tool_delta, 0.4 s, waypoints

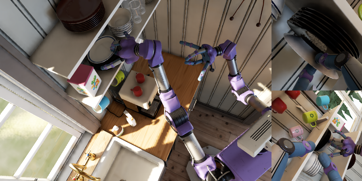R 156 1095 709, -96 -4 -28, 4 -100 1, 15, tips 0 -17 179, 146 0 158, 0 17 178, -146 0 158. L -254 863 662, -79 46 41, 41 89 -21, 0, tips 0 10 178, 128 0 172, 0 -8 177, -115 0 177. Camera 2530, -14 89 43, 99 15 0

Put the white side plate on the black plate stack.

R500500500500500500501i500500501m500500500r500500500 L500500500500500500509t500506500i499500500m500494500r500500500
